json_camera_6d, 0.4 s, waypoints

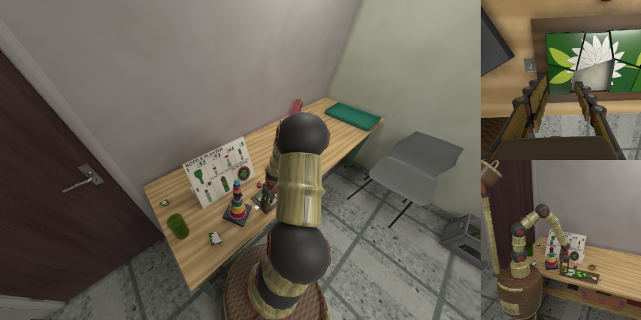R 162 259 949, 0 71 70, 78 -44 45, 46. Base. Camera 892, 0 -71 -70
{"arm": {"position": [0.162, 0.259, 0.949], "rotation": [-0.631, -0.544, 0.554, 0.776, -0.442, 0.451], "gripper": 0.046}, "base": [0.000, 0.000, 0.000]}

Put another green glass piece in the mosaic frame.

{"arm": {"position": [0.161, 0.149, 0.842], "rotation": [-0.510, -0.606, 0.611, 0.860, -0.359, 0.361], "gripper": 0.067}, "base": [0.000, 0.000, 0.000]}
